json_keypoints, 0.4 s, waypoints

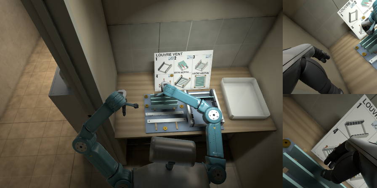R 744 -54 92, 7 0 -100, 100 -4 7, 14, tips 16 32 124, 21 61 126, 4 61 125. L 516 207 341, 0 0 -100, -100 0 0, 96, tips 15 12 123, 21 -106 124, 4 -106 125. Base. Camera -37 119 1216, 57 -1 -82, -7 -100 -4
{"right": {"points": [735.5, -53.7, 211.4, 726.7, -53.6, 90.6, 760.5, -54.9, 92.9], "thumb": [15.6, 32.3, 124.1], "index": [21.4, 61.0, 125.5], "middle": [4.1, 61.4, 125.3]}, "left": {"points": [516.1, 207.4, 461.0, 457.9, 207.4, 341.0, 573.9, 207.4, 340.9], "thumb": [15.2, 12.0, 123.1], "index": [21.2, -105.7, 124.2], "middle": [4.1, -106.2, 125.3]}, "base": [0.0, 0.0, 0.000]}

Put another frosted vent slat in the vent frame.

{"right": {"points": [734.7, -53.9, 187.8, 726.3, -53.8, 66.9, 760.5, -55.1, 69.4], "thumb": [15.6, 32.1, 124.1], "index": [21.4, 60.8, 125.1]}, "left": {"points": [515.3, 207.5, 461.5, 457.3, 207.5, 341.6, 573.3, 207.5, 341.5]}, "base": [0.0, -0.1, 0.000]}
